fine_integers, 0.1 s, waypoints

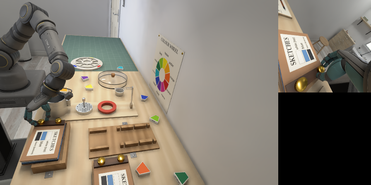R 257 -347 876, 0 0 -100, -93 -37 0, 27, tips 13 20 105, 20 60 105, 5 59 105. Base. Camera 437 -879 1350, 29 79 -54, 95 -27 13
25711,-34729,87624,25961,-17667,4,2742,1272,1968,10482,2003,6006,10505,503,5934,10541,0,0,0

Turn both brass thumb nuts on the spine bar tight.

25826,-34611,87601,27396,-15341,-19,1828,1271,2524,10482,2005,5571,10565,503,5427,10541,-48,60,1
